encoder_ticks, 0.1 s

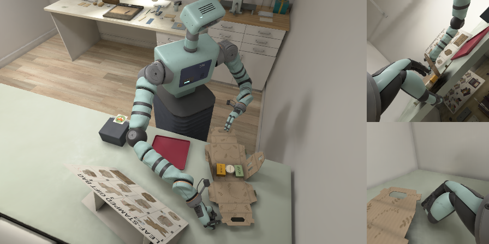R joints 55 49 -41 67 57 -32 87, 728 -278 25, 43 63 -64, 84 -54 3, 0, tips 18 37 68, 14 40 105, 5 37 62. L joints 16 36 -26 132 66 -42 -4, 395 33 57, 33 -58 -74, -36 65 -67, 64, tips 13 -1 104, 18 -78 105, 4 -78 105. Torso joints 212. Base. Camera 834 -521 872, -55 35 -76, 51 86 2
2670,2610,1584,2807,2699,1689,3043,0,18,37,68,14,40,105,5,37,62,2227,2463,1748,3552,2794,1566,2005,64,13,-1,104,18,-78,105,4,-78,105,212,0,0,2048

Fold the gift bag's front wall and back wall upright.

2682,2590,1584,2792,2686,1682,3051,0,19,37,68,14,40,105,5,37,62,2257,2447,1740,3524,2791,1561,2012,64,13,-1,104,18,-78,105,4,-78,106,212,0,0,2048
